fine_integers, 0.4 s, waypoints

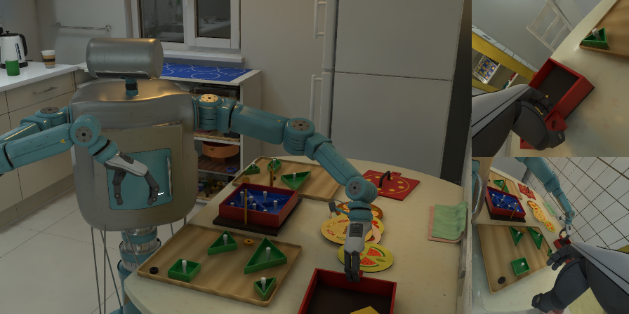R 420 -50 1023, 0 -1 -100, 22 98 -1, 62, tips 15 9 125, 24 85 125, 6 85 125. L 614 498 812, 8 11 -99, -79 61 1, 37, tips 15 -20 124, 23 -72 125, 6 -72 125. Base. Camera 1713 -184 1614, -89 28 -35, 30 95 -1
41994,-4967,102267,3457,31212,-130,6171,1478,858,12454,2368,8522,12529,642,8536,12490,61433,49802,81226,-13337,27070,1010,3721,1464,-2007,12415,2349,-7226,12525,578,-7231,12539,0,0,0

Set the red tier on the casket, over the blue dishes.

41963,-4982,102290,3456,31208,-126,6185,1482,843,12453,2365,8543,12529,639,8556,12493,61383,49728,88973,-13344,27047,998,2274,1798,-5152,11453,2181,-5581,12105,576,-5611,11900,-34,11,5
